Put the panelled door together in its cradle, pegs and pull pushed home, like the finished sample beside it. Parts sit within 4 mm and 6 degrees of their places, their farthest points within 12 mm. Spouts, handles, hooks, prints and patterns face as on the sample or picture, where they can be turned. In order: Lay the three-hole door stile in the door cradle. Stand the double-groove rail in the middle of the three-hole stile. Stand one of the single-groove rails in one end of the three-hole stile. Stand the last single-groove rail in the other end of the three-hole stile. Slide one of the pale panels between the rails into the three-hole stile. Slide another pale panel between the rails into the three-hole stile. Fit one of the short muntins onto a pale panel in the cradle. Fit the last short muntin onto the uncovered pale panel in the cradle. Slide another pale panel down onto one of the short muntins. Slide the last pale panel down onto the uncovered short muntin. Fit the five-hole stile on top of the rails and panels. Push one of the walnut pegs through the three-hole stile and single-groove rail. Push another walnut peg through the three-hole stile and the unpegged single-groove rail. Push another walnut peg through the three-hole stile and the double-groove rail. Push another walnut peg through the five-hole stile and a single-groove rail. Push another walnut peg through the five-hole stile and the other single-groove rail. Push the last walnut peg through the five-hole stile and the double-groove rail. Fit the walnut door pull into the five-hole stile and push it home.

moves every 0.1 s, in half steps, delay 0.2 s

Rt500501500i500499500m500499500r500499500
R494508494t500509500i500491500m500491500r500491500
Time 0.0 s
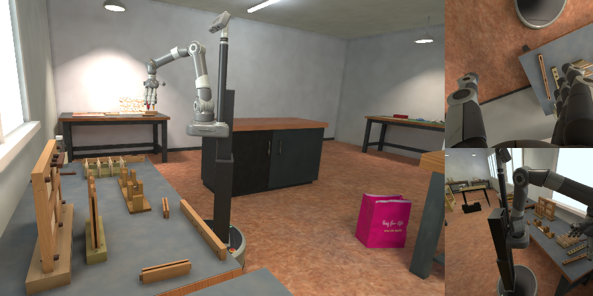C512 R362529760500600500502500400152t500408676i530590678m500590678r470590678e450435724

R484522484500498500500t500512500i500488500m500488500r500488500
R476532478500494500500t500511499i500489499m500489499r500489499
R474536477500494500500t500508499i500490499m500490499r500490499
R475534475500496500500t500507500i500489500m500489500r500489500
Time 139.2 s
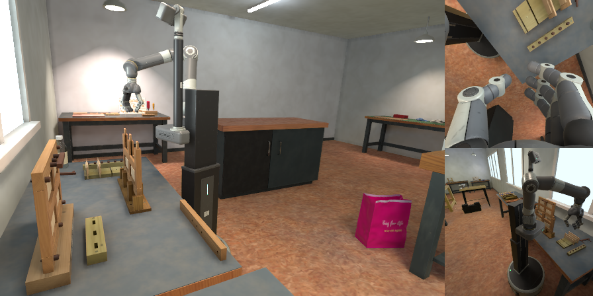C512 R346539693500600500401500514028t500473676i530524678m500524678r470524678e440445714

B500500531
R498500499 B500500543
R499500497 B500500553
B500500561
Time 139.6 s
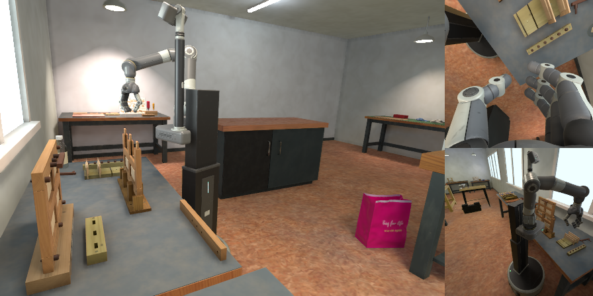C512 R345539687500600500400500509028t500473676i530524678m500524678r470524678e437445713

B500500568
B500500572
B500500574
R501500498 B500500573
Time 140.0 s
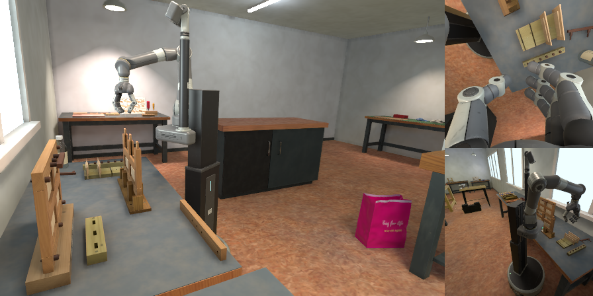C512 R342539667500600500400500490028t500473676i530524678m500524678r470524678e428445710

B500500570
B500500565
B500500558
B501500549
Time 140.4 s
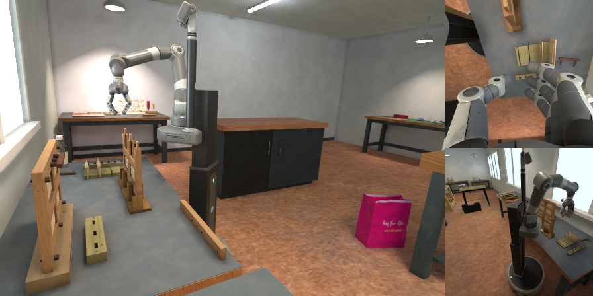C512 R344539642500600500405500468028t500473676i530524678m500524678r470524678e418445703

R499500502 B501500539
B500500527
B500500514
R501498503500500500500
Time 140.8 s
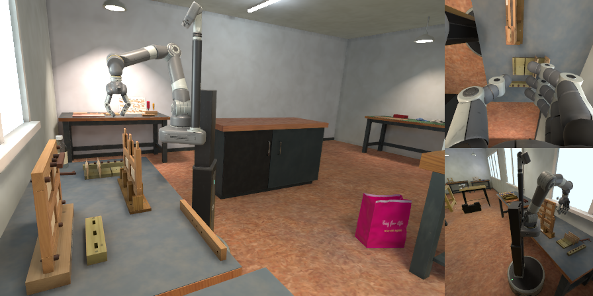C512 R348539627500600500411500455028t500473676i530524678m500524678r470524678e412445697

hold
hold
hold
hold
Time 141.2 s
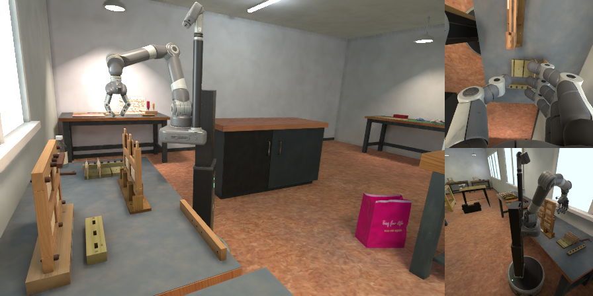C512 R349539623500600500413500451028t500473676i530524678m500524678r470524678e411445696

R487522507
R473546513
R460566515499500502500
R451580519498500504500
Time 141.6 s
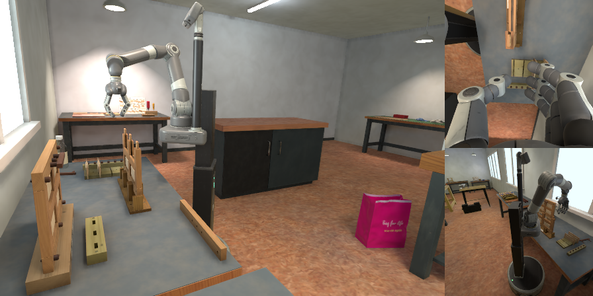C512 R348540624500600500413500452028t500473676i530524678m500524678r470524678e410445696

R449588522e443524505
R446590523498500504500e434534512
R446590523e435538515
R446590523497500505500e436540513
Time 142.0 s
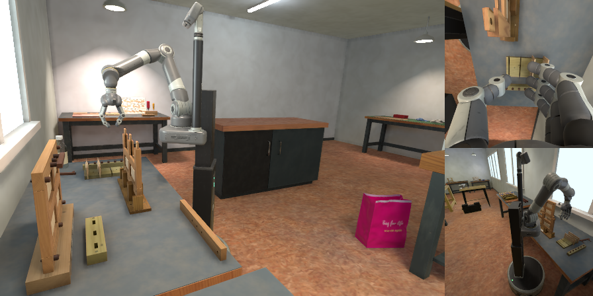C512 R338558628500600500412500452028t500473676i530524678m500524678r470524678e399449695

R447588521e439544512
R449590522497500505500e439548512
R446592523499502506500e441552511
R447590521499502506500
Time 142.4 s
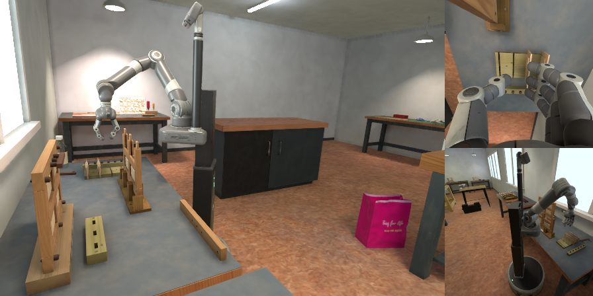C512 R326578633498600499413498452028t500473676i530524678m500524678r470524678e384458698

R450586521497500505500
R456580519497500505500
R470566513
R485548508
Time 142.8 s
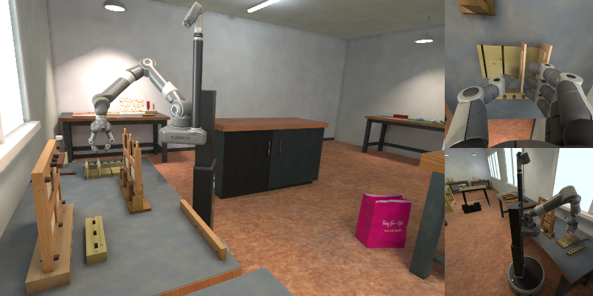C512 R315598638495600497412495452028t500473676i530524678m500524678r470524678e371471700

R494524503
hold
hold
hold
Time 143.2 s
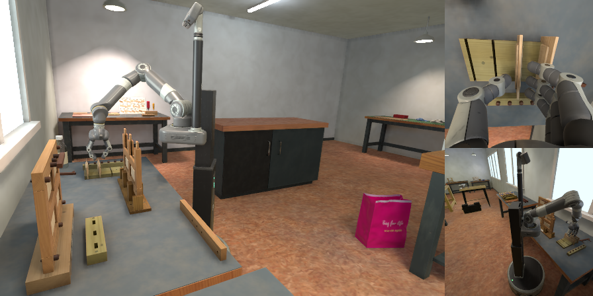C512 R310609640494600497412493452028t500473676i530524678m500524678r470524678e365477700

hold
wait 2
R499500497
Re497504505
hold
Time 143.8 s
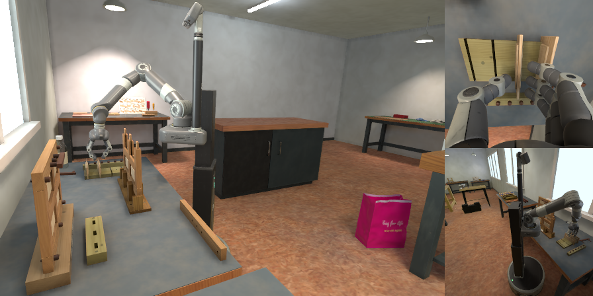C512 R310609640494600497412493452028t500473676i530524678m500524678r470524678e365477700

hold
hold
R499518502
R496536503500498500500
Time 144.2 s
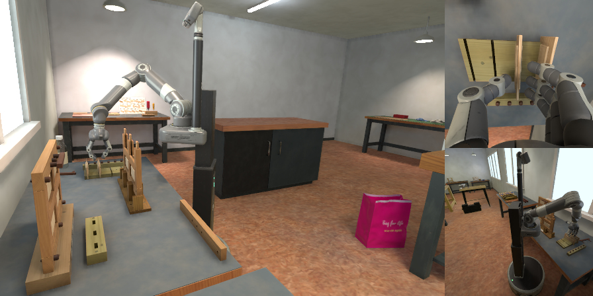C512 R310609640494600497412493452028t500473676i530524678m500524678r470524678e365478700

R496542503
R500540500t500504500i500496500m500497500r500496500
R500538500t500505500i500495500m500496500
R500532500t500505500m500496500r500496500
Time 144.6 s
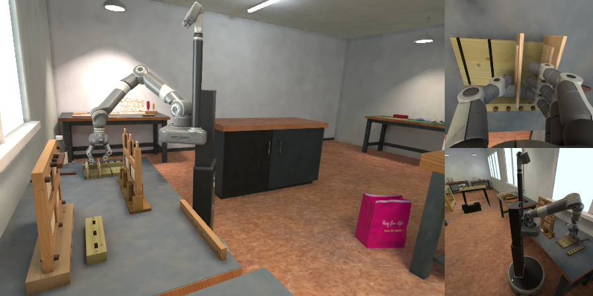C512 R310617640494600497413493452028t500473676i530524678m500524678r470524678e362481700

R500518500t500505500i500495500m500496500r500496500
Rt500505500i500495500m500496500r500496500
R500500500t500505500i500495500m500496500r500496500
Rt500505500i500495500m500496500r500496500
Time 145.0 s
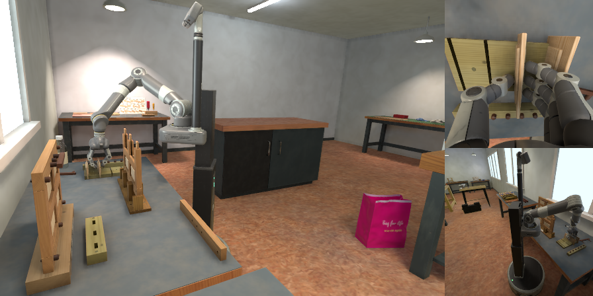C512 R309622640494600497413493452017t500479676i530518678m500519678r470519678e359485698

Rt500500499i500500499m500496500r500495500
Rt500501500i500499500m500501500r500499500
Rt500509496i500495498m500497498r500497498
Rt500518493i500491497m500494497r500494497
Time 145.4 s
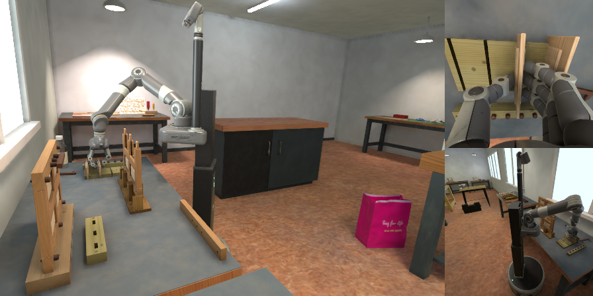C512 R309622640494600497413493452012t500480676i530516678m500516678r470516678e359485698

Rt500522490i500489496m500490496r500490496
R502498501i500489496
R500486500i500488496
R500474500t500519491e511488508
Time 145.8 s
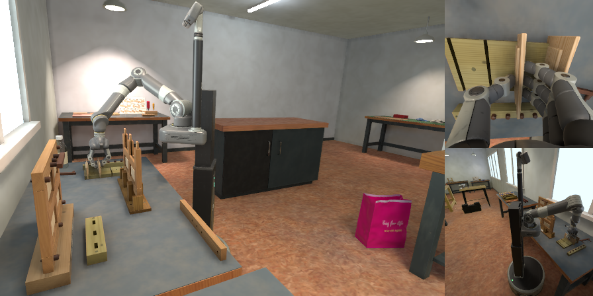C512 R309622640494600497413493452009t500483675i530516678m500516677r470516678e359485698

R500468500e515486510
R500464500
R503456499
R506448494
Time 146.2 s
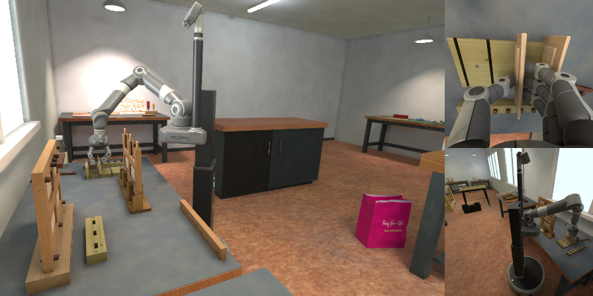C512 R309617640493600497413493452009t500483675i530515678m500516677r470516678e361483700

R518438480
R531432464
R540426456e534454487
R545424451e537454486
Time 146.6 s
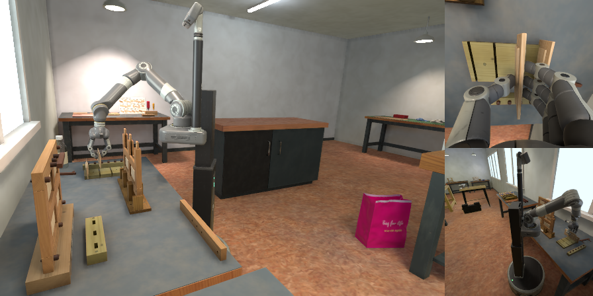C512 R312604637493600497413492452009t500483675i530515678m500516677r470516678e366475699

R547424451e539454483
R546422450e540456481
R547424448e540458481
R547424448e538460480
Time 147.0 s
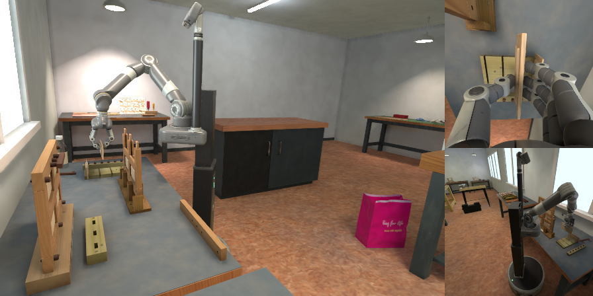C512 R322587626493600497413492452009t500483675i530515678m500516677r470516678e375464695

R548426449e541464479
R551428448e541466479
R555432448e541468479
R558436447e538470480
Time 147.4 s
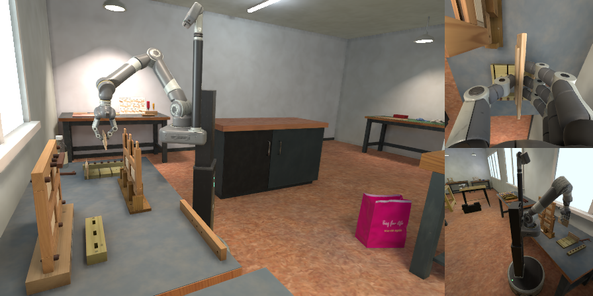C512 R333570615493600497413492452009t500483675i530515678m500516677r470516678e385455690

R563438448e538474480
R566440449e539476483
R570444451e538480484
R573448453500498500500e536482488
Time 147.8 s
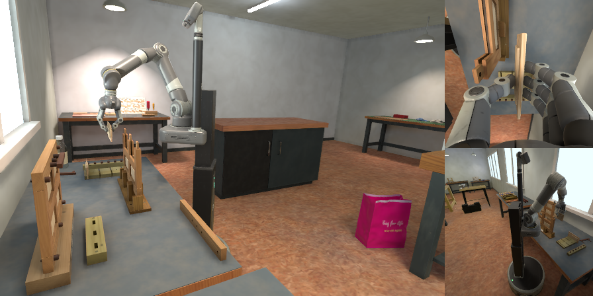C512 R347556603493600497413492452009t500483675i530515678m500516677r470516678e394448685

R575452463
R573456471
R558466481
R539478491
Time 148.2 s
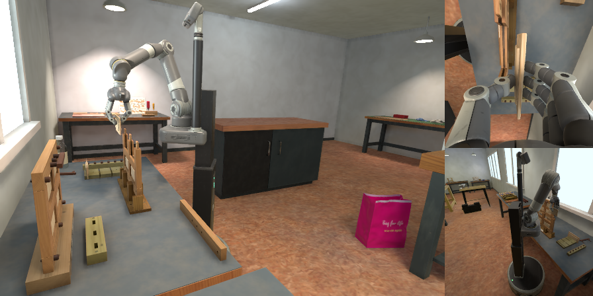C512 R363544594492600497413492451009t500483675i530515678m500516677r470516678e403444682

R518488496
hold
R500500500
hold
